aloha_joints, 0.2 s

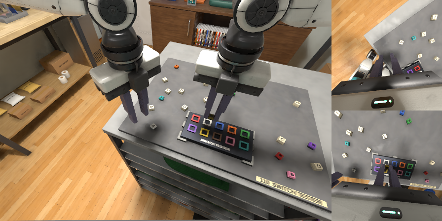R joints 112 37 -101 115 106 -84 97, 388 -126 84, 1 0 -100, -36 -93 0, 15. L joints 122 24 -113 109 116 -73 118, 390 73 84, 0 0 -100, 68 -74 0, 26. Torso joints 349. Base. Head 0 52. Camera 145 0 411, 62 0 -79, 0 -100 0
[2.134, 0.415, -1.981, 1.911, 2.018, -1.271, 2.062, 0.21, 1.947, 0.638, -1.770, 2.009, 1.842, -1.475, 1.696, 0.12, 0.349, 0.000, 0.000, 0.000, 0.000, 0.906]

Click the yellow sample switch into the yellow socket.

[2.135, 0.414, -1.981, 1.910, 2.018, -1.272, 2.062, 0.21, 1.952, 0.616, -1.761, 2.066, 1.864, -1.458, 1.782, 0.10, 0.349, 0.000, 0.000, 0.000, -0.001, 0.906]
